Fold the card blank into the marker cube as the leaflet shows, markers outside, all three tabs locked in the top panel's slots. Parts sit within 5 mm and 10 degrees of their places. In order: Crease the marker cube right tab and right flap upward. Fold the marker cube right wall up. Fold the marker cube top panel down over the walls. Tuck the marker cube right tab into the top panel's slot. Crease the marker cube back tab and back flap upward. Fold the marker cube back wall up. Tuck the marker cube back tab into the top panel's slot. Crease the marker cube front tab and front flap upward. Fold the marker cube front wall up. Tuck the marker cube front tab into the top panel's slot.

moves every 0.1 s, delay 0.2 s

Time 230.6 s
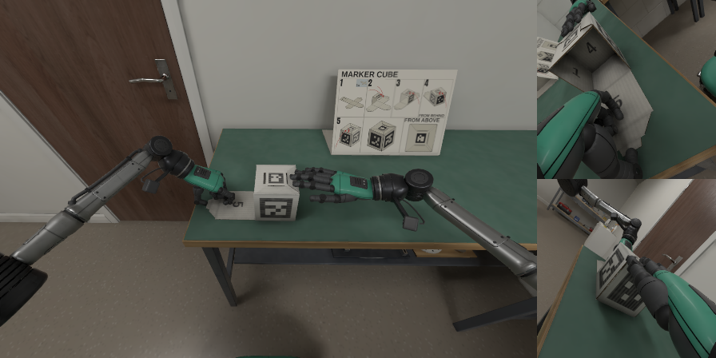C544 R533607334447583513419445518032t555604574i527647593m504655599r482647595l460623585e612578250 L461618343502600500400502501029t516485607i516424607m506456575r490460567l479461560e403577272 E500534

Rm501494507r500495504 L507498500500500508500t499495498i500503500m500500498r500500498l500500499
Ri500491509m501493507r500497501 L507498500500500507500t500491497i501505499m500500497r500500497l500500497
Ri500491510m501493508r501497502 L506498500500500506500t500489497i501506499m500500497l501500497
Ri499490510r500498500 L507498500500501504500t500490497m500500497r500500497
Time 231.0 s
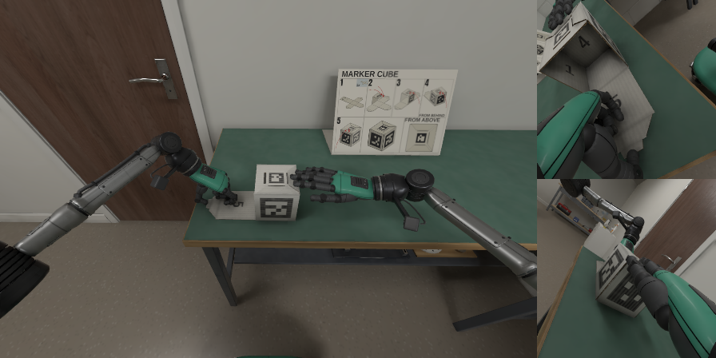C544 R533607334446583514419444518032t555604574i527646594m504655600r482646596l460623585e612578249 L461618343490600500400490501030t516486609i517426607m506456574r490460566l479461559e404574274 E500534

Rm501493508r500498500 L508498500500501503500t500493497i500499500m500500497r500500497l501499498
Ri499489511m501492509 Lt500496497i499492502m500500503r500500502l500500502
Rm501491509r501497502 Lr500499503l500500502
Ri500490511m501491510r501497503 L503497500t499495496i499495501
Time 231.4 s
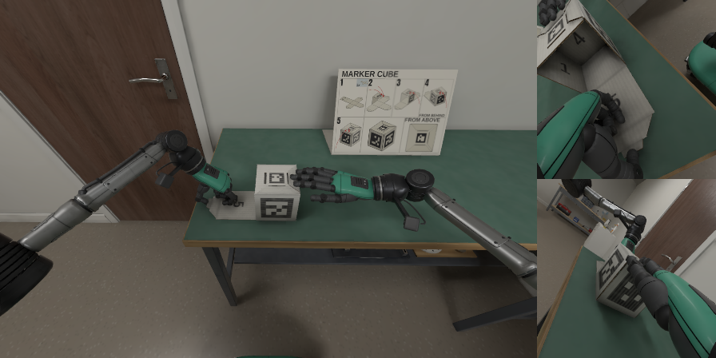C544 R533607333446583513419444519032t555604574i527646594m504655600r482646594l460623585e612578249 L462617343484599500401484501027t517486609i517430606m506456570r490460562l479460556e405573275 E500534

Rr501497504 L499497500500500499500i499497501r500500502l500500502
Ri499490511m501491510 L494499501500500495500t499495496
Ri499489512r500498504 L491502501500500490500t499496496l500501501
Ri499488513r500497505 L493504501500500488500
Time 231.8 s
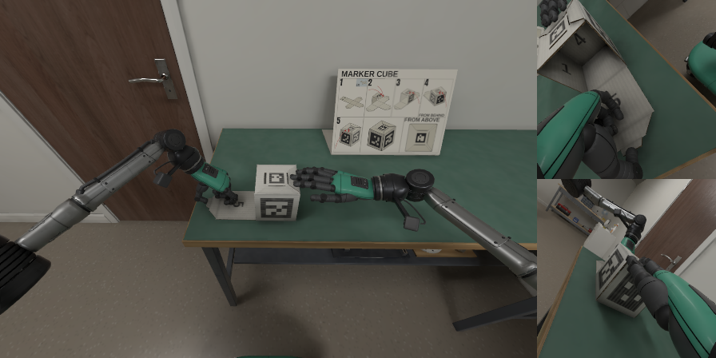C544 R533607333446583513419444519031t555604574i527646594m505655600r482645594l460623585e612578249 L461617343486599500401486501028t516483607i516423608m506456574r490460566l479460559e404573275 E500534

Ri499487513m500490510 L496505501500500488500t500501500i500501500
Ri499487513 L499504502500500492500t500504502
Ri499487513m500490510r501495506 L499502501
Ri499487513r501497504
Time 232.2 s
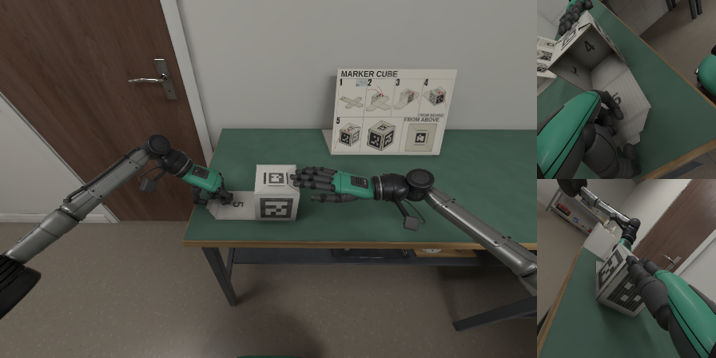C544 R533606334446583513419444519031t555604574i527645595m504654601r482645596l460623585e611578249 L459618343502600500400502502024t516479605i516423608m506456574r490460566l479461560e401575271 E500534

Rr501496505
hold
Rr501497505
Ri499487513r501497504 L500501502
Ri499486513
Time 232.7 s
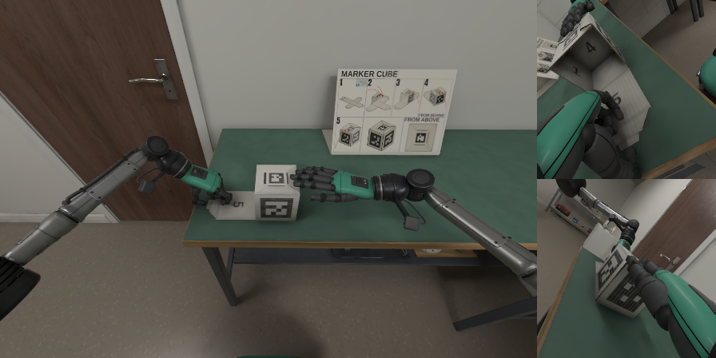C544 R533606334446583514419444519030t555604574i527644596m504653602r482645597l460623585e611578249 L459618343503600500400503502027t516483607i516424608m506456574r490460566l479461560e401576271 E500534

Rr501498502
Ri499487512r501498503 Li500500499
Ri499486513
Ri499486513r501498503
L502501501
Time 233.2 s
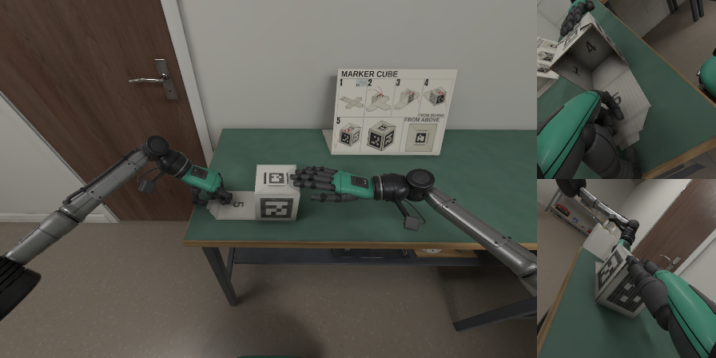C544 R533606334445583514419444519030t555604574i527644596m504653602r482645597l460623585e611578249 L459618343503600500400503502027t516483607i516424608m506456574r490460566l479461560e401576271 E500534

Rr501497503 L505502500i500500501
L507502500500499501500
Rr501496504 L509502500
Ri499486513r500498502 L509501501499500502500i500498501
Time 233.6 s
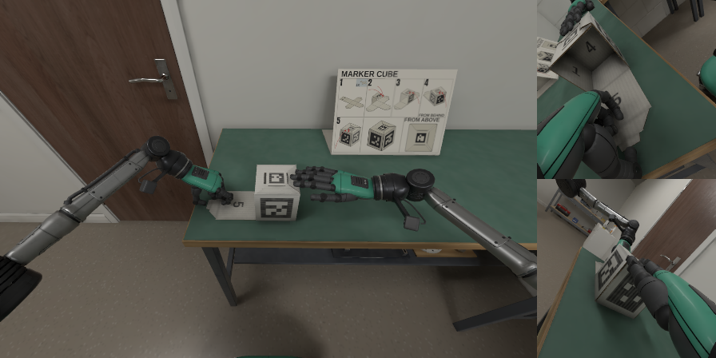C544 R533606334445583513419444519030t555604574i527644596m504653602r482645597l460623585e611578249 L460619343503600500400503501027t516483607i516424607m506456574r490460566l479461560e402576271 E500534

Rm501492508 L509501501499500505500
L508500501500500507500
Rr501498501 L508499500500501508500t500496498i499497501
Rm501493507r501498500 L508499500500501507500t500495497
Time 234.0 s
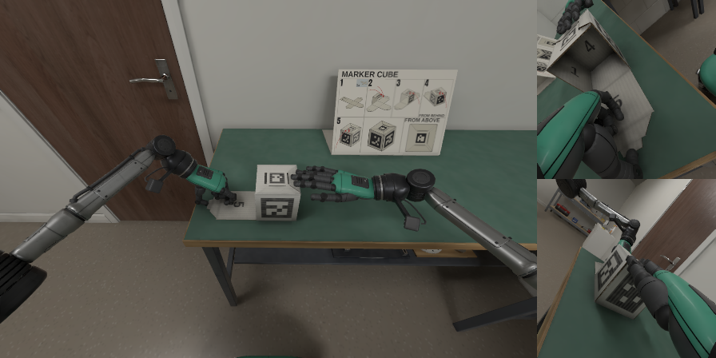C544 R533606334445583514420444519029t555604574i527643597m504652603r482644599l460623585e612579249 L462618343499600500400499500030t516486608i517425607m506456574r490460566l479461560e403576273 E500534

L508499500500500507500t500494496
Rr500499499 L508499500499500505500i499497502
Rr500497501 L508500500499500504500t499493496
Rm501493507 Lt499493495
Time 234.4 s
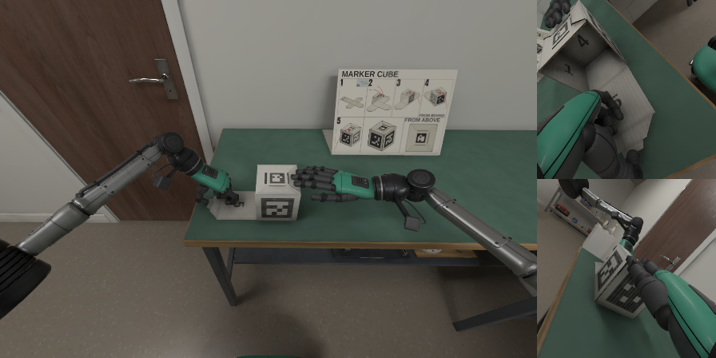C544 R533606334445583514420444519029t555604574i527643597m504653603r482645597l460623585e612579249 L462618343488599501401488500031t516486609i516424607m506456574r490460566l479461560e404574275 E500534

Rr500498501 L505501500t499498498
Rm501493507r500499500 L499501501t500502501
Ri499486513r500500501 L494499501t500504502
Rr500499502 L489499501500500498500
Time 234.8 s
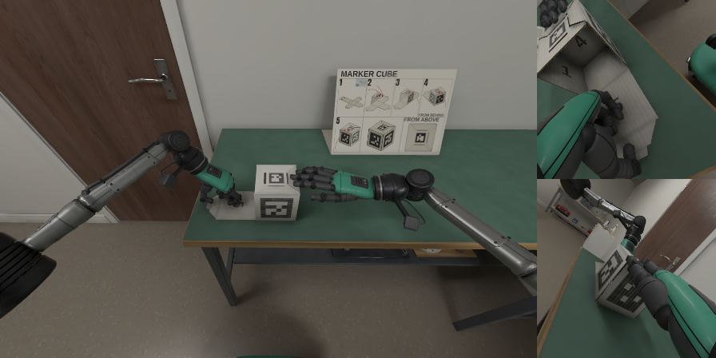C544 R533606334445583513419444519030t555604574i527644596m504653602r482644596l460623585e611579249 L464617343485599500401485500023t516479605i516423608m506456574r490460566l479461560e405574276 E500534

Rr501499503 L487502501500500493500
L490504502500500489500i500502499
Rr501498503 L494506502500500487500
Ri499485514r500498503 L498505501500500489500
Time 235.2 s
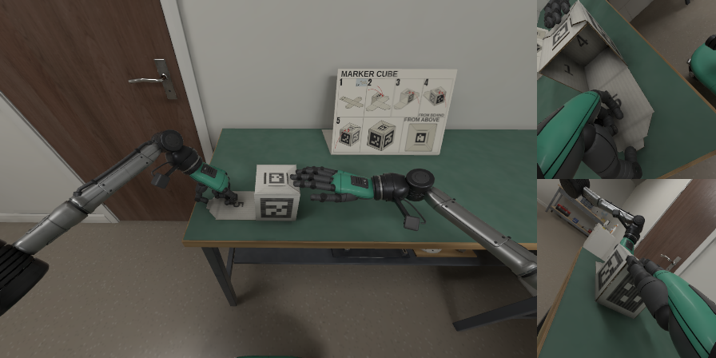C544 R533606333445583513419444519030t555604574i527644596m504653602r482644596l460623585e611578249 L460617343489599500401489501028t516482607i516422609m506456574r490460566l479461560e403574274 E500534

Rr500496505
Rr500497504 L500502501
hold
hold
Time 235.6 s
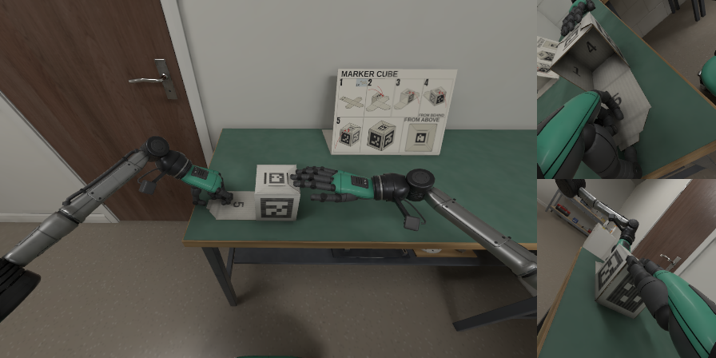C544 R533606334445583513419444519030t555604574i527644596m504653602r482645597l460623585e611578249 L459618343504600501400504501027t516482607i516423608m506456574r490460566l479461560e401576271 E500534

Ri499485514
hold
Rm501494508 L500502501
hold
Rr500497504
hold
Ri499484515m500494507
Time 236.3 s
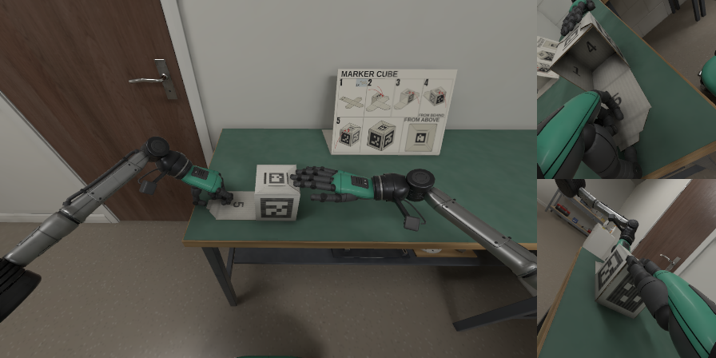C544 R533606334445583513419444519030t555604574i527644596m504654602r482645597l460623585e611578249 L459618343503600501400503501027t516482607i516424607m506456574r490460566l479461560e401576271 E500534

Rr500497503
L501502501499500499500
Rm501494506 L503503501499500498500
Rm501494506 L504502501i500499500
Rm501495505 L506502500
Rr500499502 L506502501500500502500
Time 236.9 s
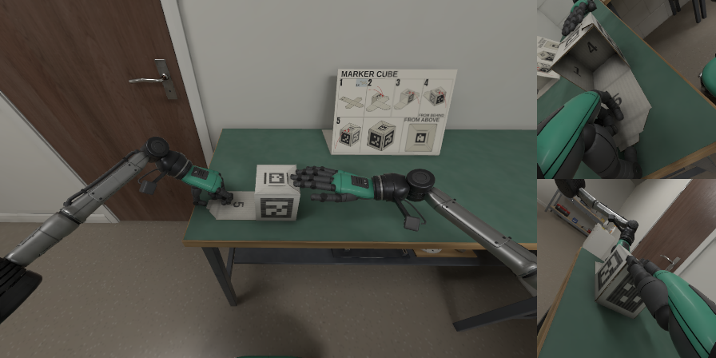C544 R533606334445583514420444519030t555604574i527643597m504653603r482644598l460623585e611578249 L460618343505600500400505500027t516483607i516424607m506456574r490460566l479461560e402577271 E500534

Ri499485513 L504501501500500505500t501500500
Rm501495504 L504500501500500507500
Rm501495503r501499501 L505500501500500507500
Ri499486513m501496503r501500500 L506500501500501507500i500500501
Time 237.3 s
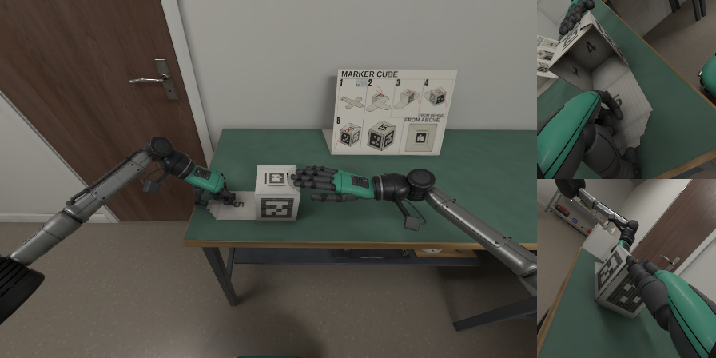C544 R533606334445582514420443519029t555604574i527643598m504653603r482645598l460623585e612579249 L461618343502600500400502500028t516483607i516424607m506456574r490460566l479461560e402576272 E500534

Rm501497502 L507499501500501506500t500498499
Rm501496502 L507500501500500504500i499498502
L508500501500500502500t500497498
Rm500497502 L510501500500500500500
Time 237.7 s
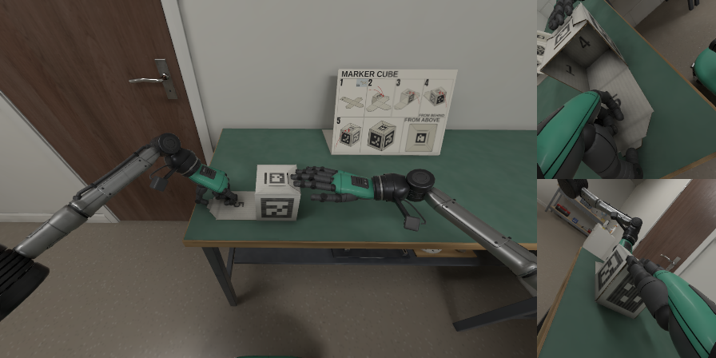C544 R533606334445583513419444519030t555604574i527644596m504653601r482646596l460623585e612579249 L462618343492600500400492501028t517484607i517425607m506456574r490460566l479461560e404575274 E500534

Rm500496504r500498502 L510502500499500497500
Ri500484515m500501500 L510504500499500493500t499497498i500500499e501502498
Ri500483515m500496505 L508504501500500490500
Rm500495506r500497504 L505502501500500488500
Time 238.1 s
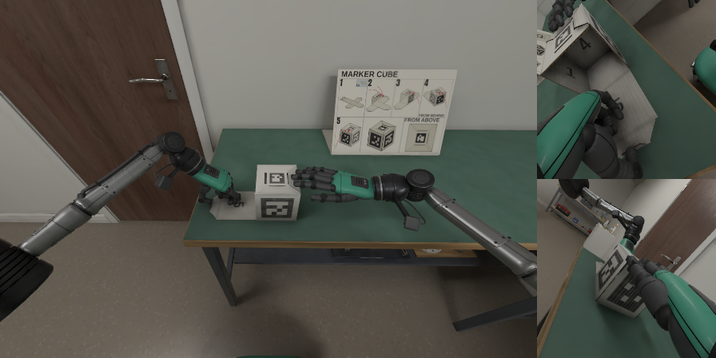C544 R533607334446583513419444519030t555604574i526644596m505653600r482646596l460623585e612579250 L464617343492600500400492500028t516482606i516423608m506456574r490460566l479461560e404575275 E500534

Rm500495506r500496504 L503501501500500487500
Rm500498503r500497504 L502501501500500492500t500501500
Ri500483515m500497504r501496504 L501502501500500497500t500502500
Rm500496505
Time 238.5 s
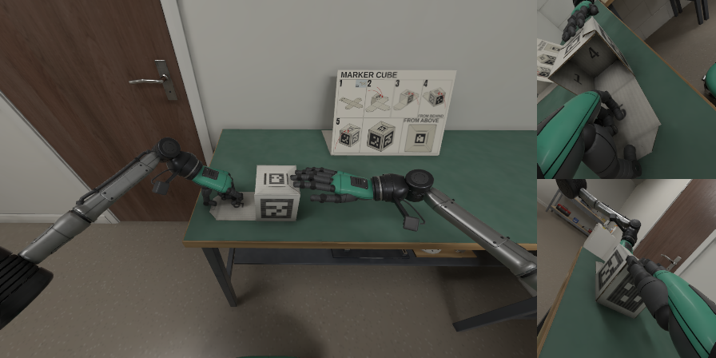C544 R533607334446583513419444519030t555604574i527644596m505653601r482646596l460623585e611579250 L467618343508600500400508500025t516480605i516423607m506456574r490460566l479461560e404578272 E500534

Rr500498502 Lt500502500
Ri500483516m500495506r500496504 Lt500503500
L499501501499500503500t500503501
L497500501499500505500
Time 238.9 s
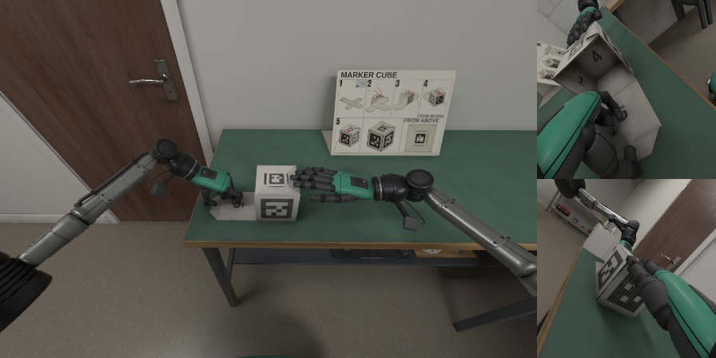C544 R533607334446583513419444519030t555604574i527644596m505653601r482646597l460623585e611579250 L467618343510599500401510500026t516481606i516423607m506456574r490460566l479461560e404578272 E500534

L494499502500500505500
L492498501500500505500t501502500
L492498501500500502500
Ri499483515 L492500501500500499500t501500500
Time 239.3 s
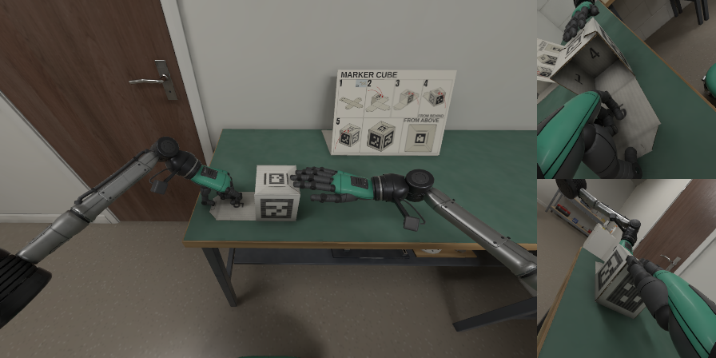C544 R533607334445583513419444519030t555604574i527644597m505653602r482645597l460623585e611579250 L465618343505600500400505500028t516483607i516423607m506456574r490460566l479461560e403577272 E500534

Rm499495505r501496504 L494504501500500497500t500499500
L498507501500500496500
L502506502500500496500
Rr501496505 L504503501499500497500
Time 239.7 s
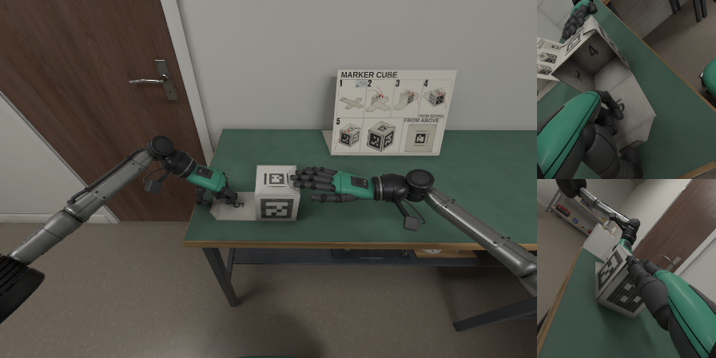C544 R533607334445583513419444519030t555604574i527643597m505653602r482645597l460623585e611579250 L462618343504600500400504500029t517484607i516423607m506456574r490460566l479461560e402576271 E500534

Ri500483514r501497504 L505498501
Rr501496505 L504494501
Rr501497504 L504488501500500501500t500499499
L504484501500500502500
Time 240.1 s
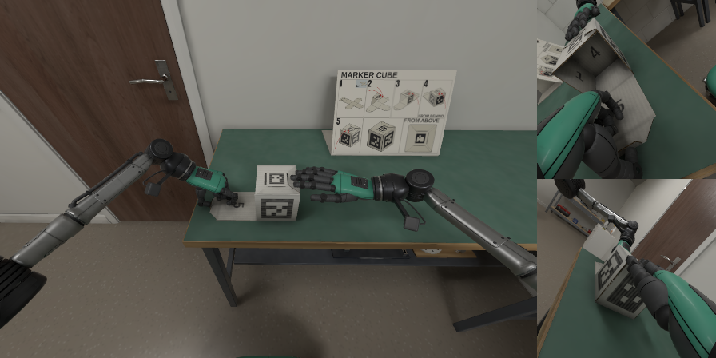C544 R533607334445583513420444519029t555604574i527643597m504653602r482645598l460623585e611579250 L463618343508600500400508500028t516483607i516423607m506456574r490460566l479461560e403577271 E500534

Rr501497503 L506480501500500503500t499498499
Ri500483515r501495505 L509476501500500504500
Rm499496505r501496504 L513475501500500505500t499498499
Rr500497503 L516475501500500505500
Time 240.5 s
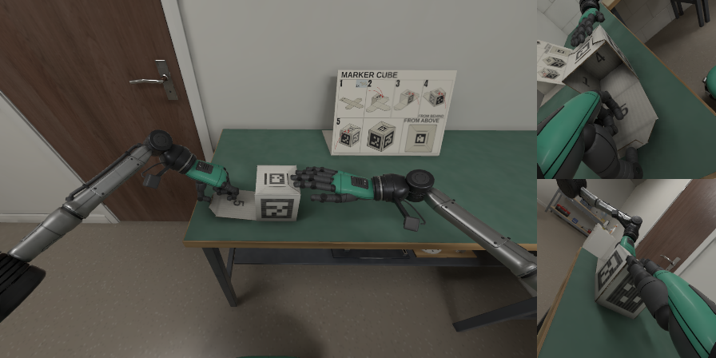C544 R533607334445583514420444519029t555604574i527643597m504653602r482645598l460623585e611579249 L465612343506600500400506500029t517484607i516423607m506456574r490460566l479461560e402575273 E500534

Rm499497504 L518476501
L520478501499501502500t499497498
L521481501
Ri500483515m500496504 L518486501
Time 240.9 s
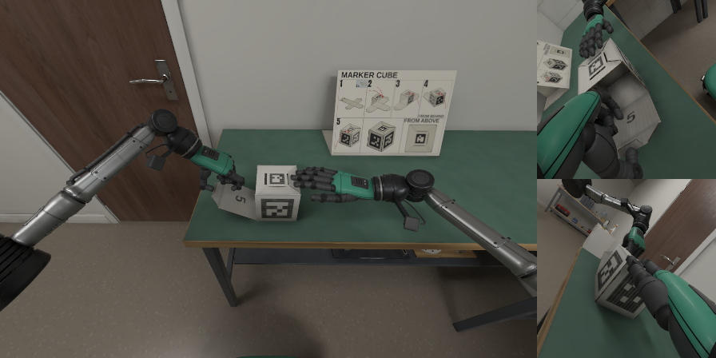C544 R533607334445583514420444519029t555604574i527643597m504653603r482645598l460623585e612579250 L469601343500600501400500500029t516484607i516423607m506456574r490460566l479461560e405572277 E500534

L506491501500500497500
L492496502500500494500t499498499e491499494
Ri500483515m500497504 L479507502500500492500e485503487
L473519501500500491500t500501500e484509482
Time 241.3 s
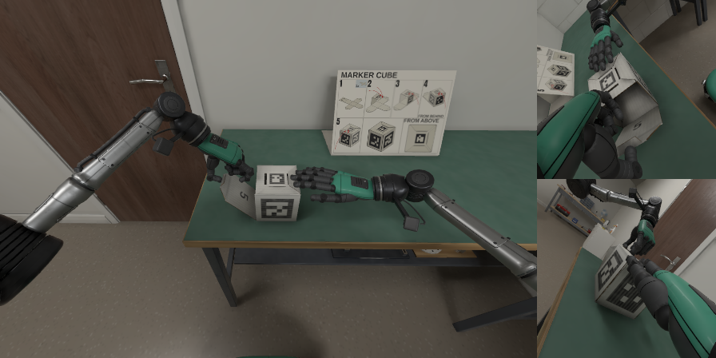C544 R533607334445583513420444519030t555604574i527643597m504653602r482645597l460623585e611579250 L475593343500600500400500500026t516481606i516423607m506456574r490460566l479461560e407570280 E500534

Rm500497503r501496504 L474533501499500490500t500502501e487515480
Rm500493507 L478540501499500491500t501502501
Rm500494506 L487538501500500493500
Rm500497503 L495530501500500495500
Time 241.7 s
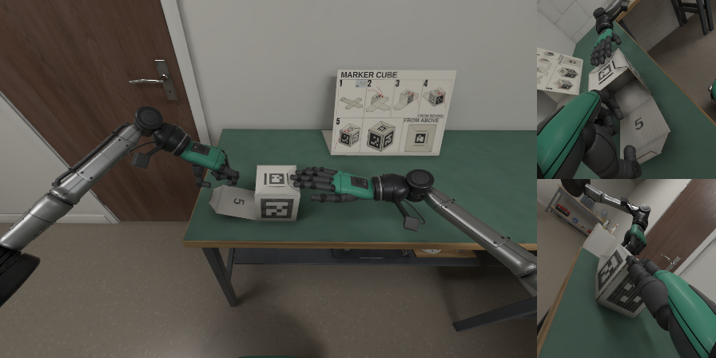C544 R533606334445583513419444519030t555604574i527643596m504654602r482645597l460623585e611579250 L465600343513599500401513500026t516481606i516423607m506456574r490460566l479461560e401573273 E500534

Rr500496505 L499518501500500497500
hold
Ri499483516
Rr500496504
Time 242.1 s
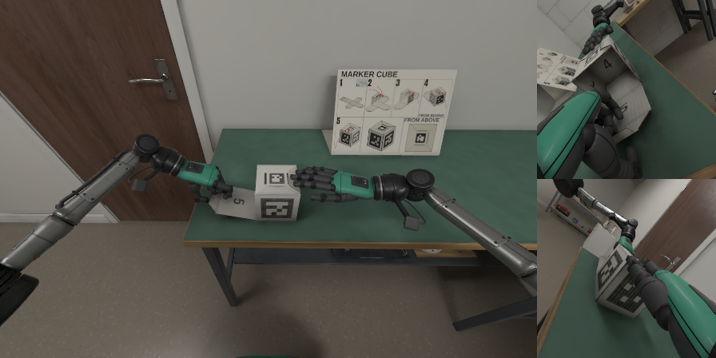C544 R533606334445583513419444519030t555604574i527643597m504653602r483645597l460623585e611579249 L462613343521598500402521500027t516482606i516423607m506456574r490460566l479461560e401578269 E500534

hold
Ri499483515
Ri500484515
L500499502
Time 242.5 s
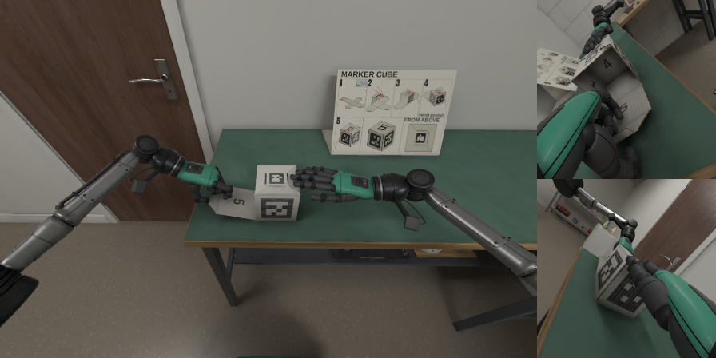C544 R533606334445583513419444519030t555604574i527644597m504654602r482645597l460623585e611579249 L462613343521598500402521500027t516482606i516423607m506456574r490460566l479461560e401578269 E500534

hold
Ri500483515r501496505
Rm500496504
hold
L500505501
L500511501
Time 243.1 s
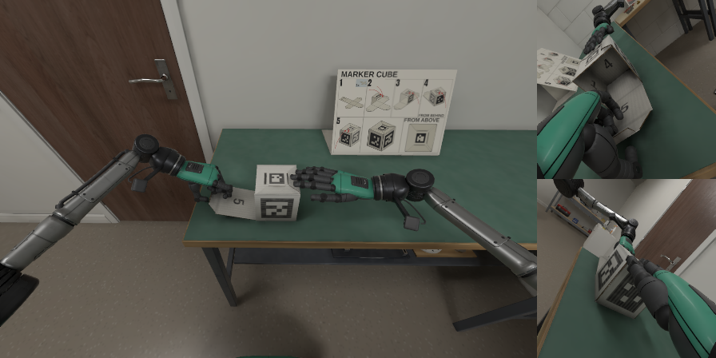C544 R533606334445583513419444519030t555604574i527644597m504653602r482645597l460623585e611579249 L462612343521598500402521500027t516482606i516423607m506456574r490460566l479461560e401578269 E500534

L501513501
L503509501
Rm500496504 L505505501
Rr500496504 L508502501
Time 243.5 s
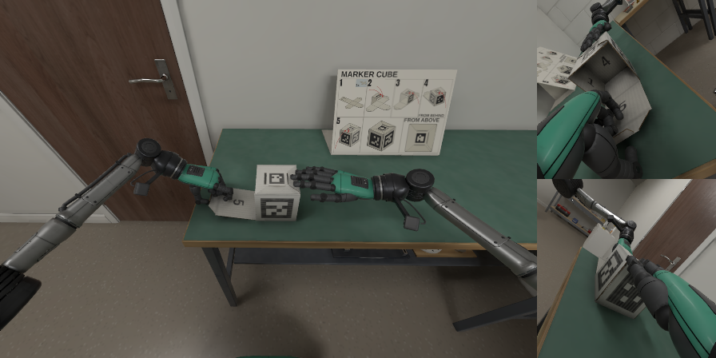C544 R533606334445583513419444519030t555604574i527644597m504653602r483645597l460623585e611579249 L462615343521598500402521500027t516482606i516423607m506456574r490460566l479461560e401579269 E500534

Rm500496505 L510501501499500502500
L510499501500500506500
L509499501500500510500
Rm500496504 L507500501500500514500
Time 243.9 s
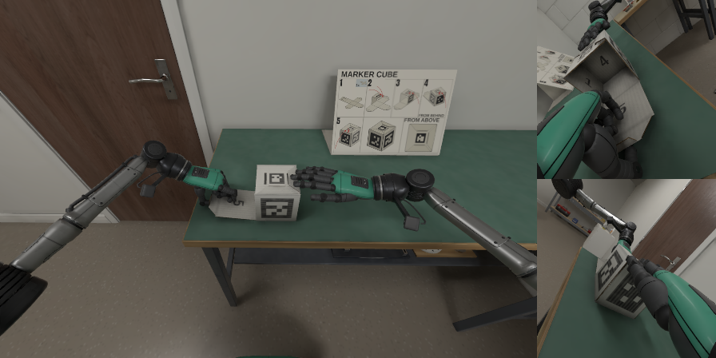C544 R533606334445583513419444519030t555604574i527644597m504653602r482645597l460623585e611579249 L465617343520598500402520500027t516482606i516423607m506456574r490460566l479461560e403579270 E500534

L505502501500500516500
Ri499483514 L503503501500500517500
L503504501500500517500t499499499
Rm500497504 L503505501500500518500i499498503
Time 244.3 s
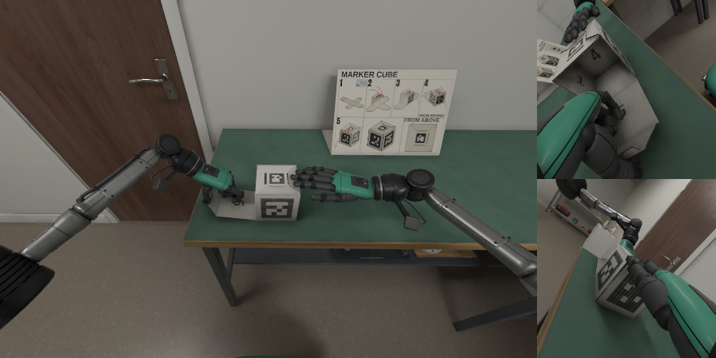C544 R533606334445583513419444519030t555604574i527643597m504653602r482645597l460623585e611579250 L467616343505600500400505500027t517483607i516424606m506456574r490460566l479461560e405576274 E500534

Ri500483515 L504505501500500514500i499497504
Ri500482515 L507504500499500508500t499498498
Rm500497503 L510503500i499495504
Rm500498503 L512503501i499495503
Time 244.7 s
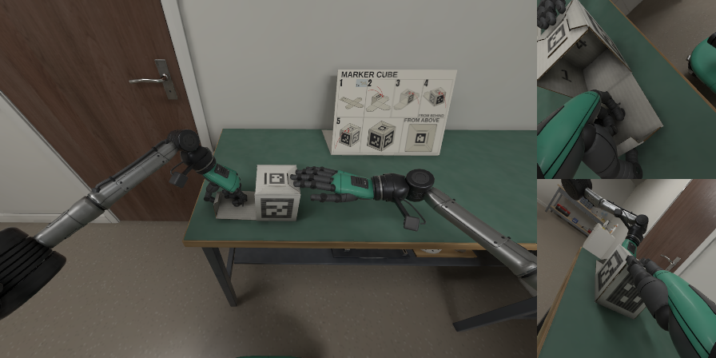C544 R533606334445583513419444519030t555604574i527643597m504653602r482645597l460623585e611579250 L467617343480598500402480500027t516484607i517427606m506456574r490460566l479461560e408574278 E500534

Ri499482516 L507502501500501500500i499494502
Rr501496504 L498500501500501498500
Ri500482516m500497503 L492495501500500494500i499494502
Ri500483516 L489488501500500490500t500499499e485497491
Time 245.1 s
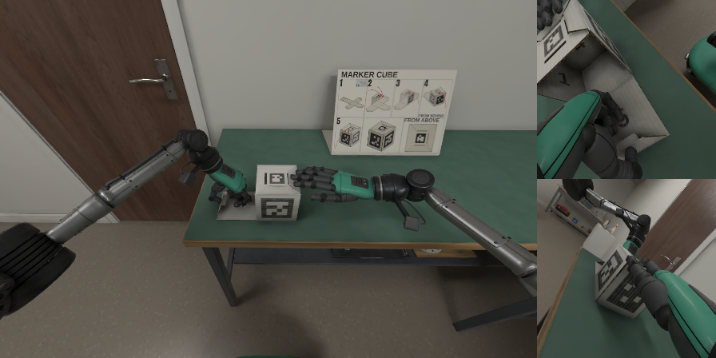C544 R533606334445583513419444519030t555604574i527643597m504654602r482645597l460623585e611579250 L470617343478598500402478500026t516483607i516426608m506456574r490460566l479461560e410574280 E500534

Rm500498502r501496505 L487480501500500486500i500501499
Rm500498502 L483474501500499484500t500500499i501503498
Rm500497503 L472476498499497485500t500501500
Ri500483515 L458485494500495487500t500502501
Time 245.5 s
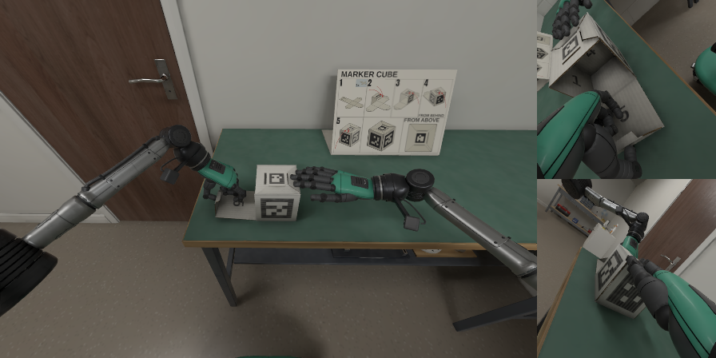C544 R533606334445583513419444519030t555604574i527644597m504654602r483645597l460623585e611579249 L467612343492600501400492501027t516481606i515420610m506456574r490460566l479461560e405573276 E500534

Rm500496503 L449494491500493489500
Ri499483515r500495505 L446500489500491491500
Ri499482515 L449502489500491492500
Rm500496504 L454502491500492493500
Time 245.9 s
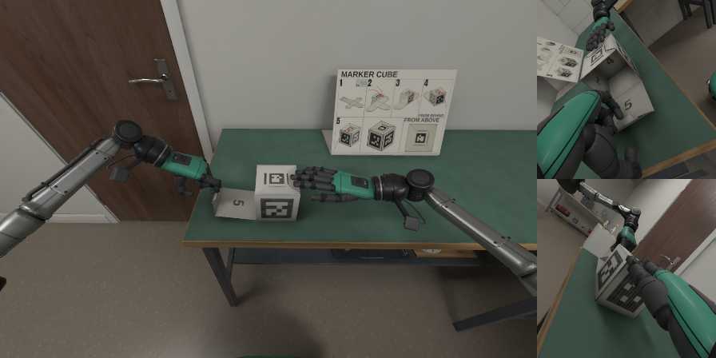C544 R533606334445583513419444519030t555604574i527644597m504654602r483645597l460623585e611579249 L454604341510600502401510495027t516482606i516423608m506456574r490460566l479461560e393572265 E500534

L461502493500494495500
L471502495500496496500e488491484
L482502497499497498500
L492501499
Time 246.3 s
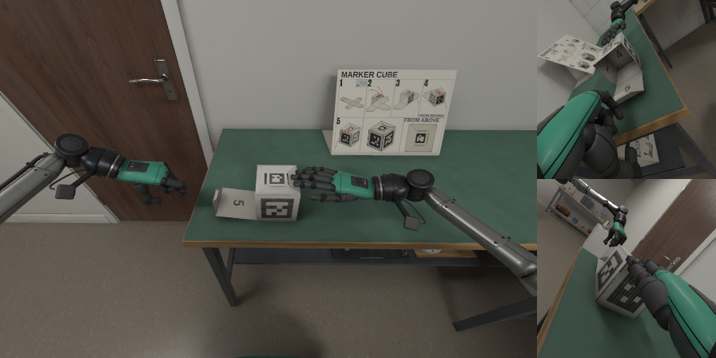C544 R533606334445583513419444519029t555604574i527643597m504652602r482645598l460623585e611579250 L432604336522598505404522483028t516483607i516423608m506456574r490460566l479461560e384570252 E500534

Rm500497504
Ri500483515 L500501502500500500500
L501501502
Rm500497504
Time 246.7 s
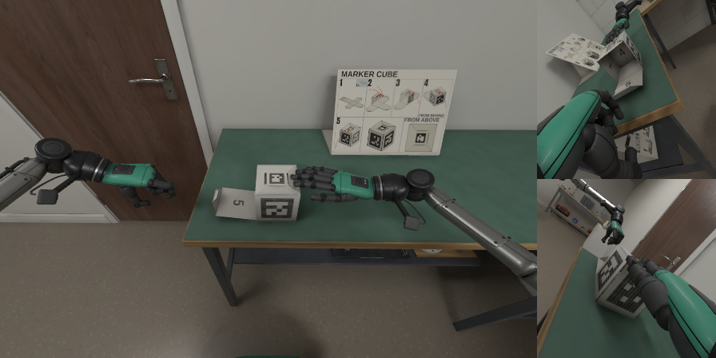C544 R533606334445583513419444519029t555604574i527643597m504653602r482645598l460623585e611579249 L427604335523597505405524480028t516483607i516423608m506456574r490460566l479461560e382568249 E500534

Lt504498501i500498501m500500501
Lt528484504i500482506m499501515r500500505l500500501
Rm501497503 Lt547464497i502461506m497471546r498493532l500500514
Rr501496505 Lt548446482i508445492m497419544r494453553l492478540
Lt524438469i508455484m499398514r490408534l483435537
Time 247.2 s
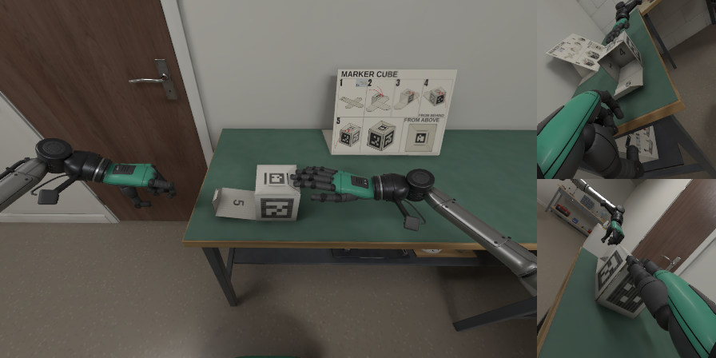C544 R533606334445583513419444519030t555604574i527643597m504653602r482645597l460623585e611579249 L427605335524597505405524480027t518482607i516422609m506456575r490460566l479461560e382568250 E500534

Ri499483516 Lt495446469i508479489m501423486r490408501l481423513
Rr500496504 Lt485466479i504492494r500445482l487439486
Rm500497504r500497504 Lt490485490i503495496m500490491
Ri499483515 Lt493495498m500494493r503492492l500491492
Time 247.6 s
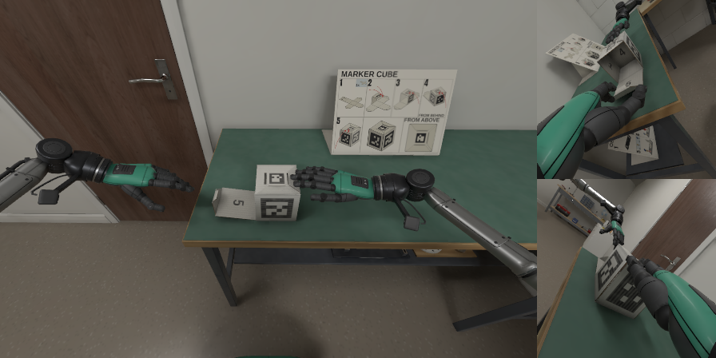C544 R533606334445583513419444519030t555604574i527644597m505653602r483645597l460623585e611579249 L428605335524597505405524480036t570412583i524361601m504359614r481378615l463405603e382568250 E500534

Ri499483516m500497504 L501507501t496498500i500498497r500494494l501497497
Rr500493507 L503518500i500498498
Ri499484515m500498503r500496504 L506532500r500498498l500499499
Rm500497503r500493506 L508543500i500499498r500499499
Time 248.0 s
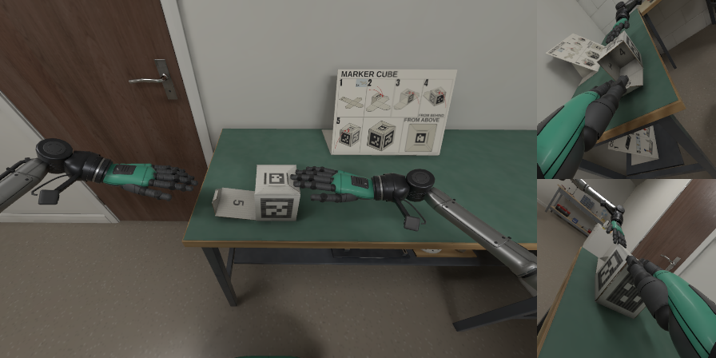C544 R533606334445583513419444519030t555604574i527644597m505654602r482645598l460623585e611579249 L428605335523597505405524480029t557397574i527357597m504348603r483358600l460378586e382568250 E500534

Ri499483515m500496504r500496503 L511543500i500498498
Rm500495505 L516534500
Rm500498503r501496504 L518521501i500499498
Ri500484514r501495505 L517510501i500498498
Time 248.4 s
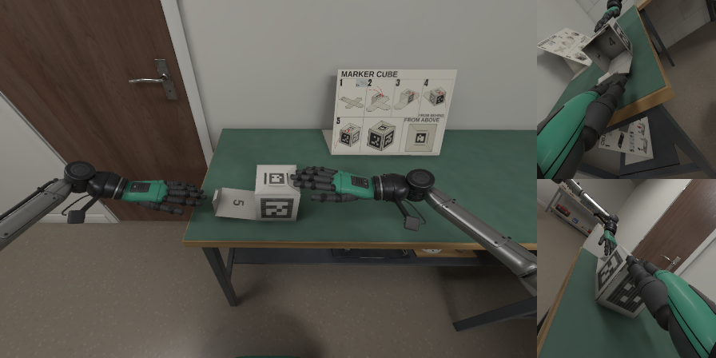C544 R533606334445583513419444518030t555604574i527644597m504653602r482644597l460623585e611579249 L431621335524597505405524480028t556396574i526358599m504347602r482355597l460377585e385574249 E500534

Rm500498502 L514502501
Ri500483514m500494506 L512500501i500499498
Ri500483515m500493507 L510499501i500498498
Rm500498502r501496505 L509498501
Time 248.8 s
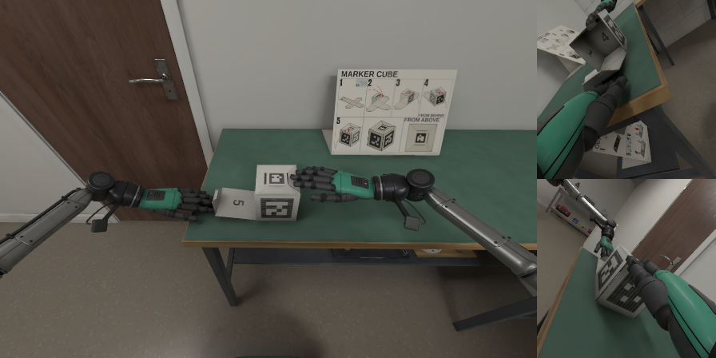C544 R533606334445583513419444518030t555604574i527644597m504654602r482644597l460623585e611579249 L438626335523597505405524480029t556396574i526357598m504347602r482355597l460377585e388577250 E500534

Rm500499500r501496505 L509491501500500498500i500499498
Ri500484513m500499500 L509479501501500496500i501498498
Ri499484513m500498500r500497504 L512472502501500494500e496494500
Rr500498503 L518473502501500493500i500499498
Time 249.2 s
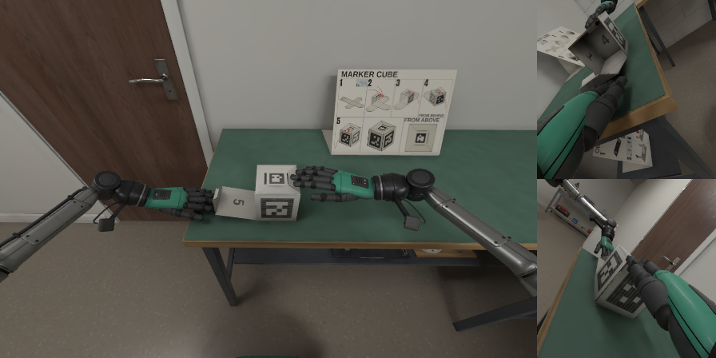C544 R533606334445582514420443518029t555604574i527643598m504653603r482644598l460623585e611579249 L442625335524597505405525480029t556396574i526357598m504347602r482355597l460377585e388578250 E500534

Ri499483514m500498500 L523478502501500492500i500498498
Rm500497502r501498503 L527482502502500492500m500500501
Rm500500499r501498502 L531485502502500492500i500499498
Rr501497503 L534488501501500493500i500498498m500499499
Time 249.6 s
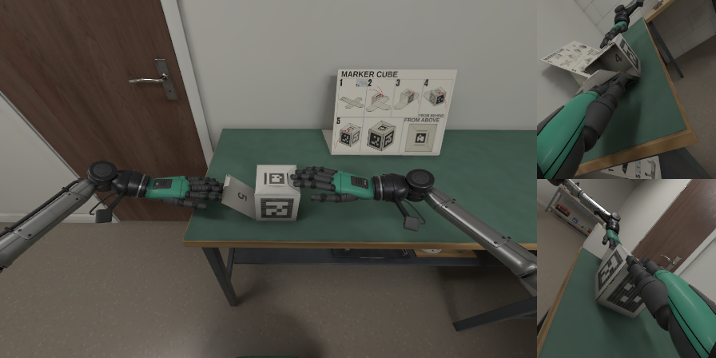C544 R533606334445583513419444519030t555604574i527643596m504653601r482646597l460623585e611579249 L450613335533594507408534481028t556396574i526358599m504348603r482355597l460377585e387577251 E500534

Ri500483516m500501499r501496504 L529489501500500495500
Rm500497504 L519487501i500499498
Rm500498503 L511487501i500498498m500498497
Rm500501500r500495505 L509489501
